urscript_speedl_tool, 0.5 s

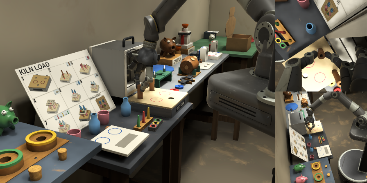R 11 422 1314, -21 98 -5, -45 -5 89, 21, tips 0 -23 176, 30 111 168, 0 21 178, -30 111 168. Base. Camera 534, 0 32 95, 100 0 0

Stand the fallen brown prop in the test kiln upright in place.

speedl(in_tool([-0.001, 0.000, 0.003, 0.00, 0.00, 0.00]), a=5)
rq_move(199)
set_thumb([0.000, -0.018, 0.002])
set_index([0.000, 0.007, -0.005])
set_middle([0.000, 0.019, 0.002])
set_ring([0.000, 0.006, -0.004])
set_base([0.000, 0.000, 0.000])
